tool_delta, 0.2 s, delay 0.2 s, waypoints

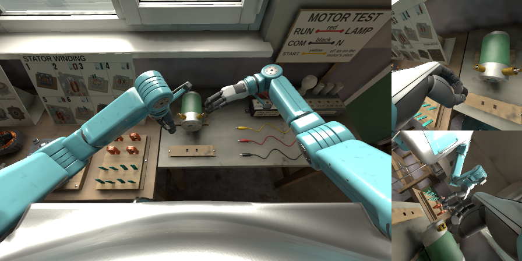R 62 475 371, -64 77 -1, -71 -60 -38, 19, tips 15 30 124, 23 65 125, 6 64 125. L -91 488 295, 34 92 -20, 69 -39 -61, 19, tips 15 -30 124, 24 -64 125, 7 -64 125. Base. Head 0 60. Camera 1417, 0 87 50, 100 0 0

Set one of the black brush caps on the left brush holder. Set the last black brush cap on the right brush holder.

R500499509500500500485t502523492i498487496m500489496 L507492489494504483485t502478492i498511496m499510496 B500500500 E501499
